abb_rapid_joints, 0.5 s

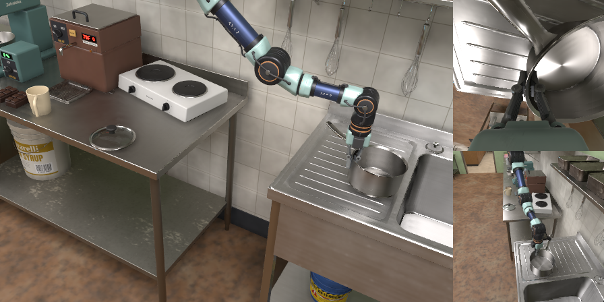R joints 31 40 46 0 -86 -97, 477 -287 86, 0 -1 -100, 91 -41 0, 5. Torso joints 478. Base. Camera -174 -1373 932, 17 81 -56, 98 -18 4
MoveAbsJ [30.9,40.0,46.0,-0.2,-85.8,-96.7], vmax, fine, tool0;
g_MoveTo 5.0;
Set_torso [477.9];
Set_base [0.0,0.0,0.0];

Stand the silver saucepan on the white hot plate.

MoveAbsJ [31.1,39.1,47.3,0.2,-85.0,-96.9], vmax, fine, tool0;
g_MoveTo 0.0;
Set_torso [497.8];
Set_base [-0.2,0.2,0.0];
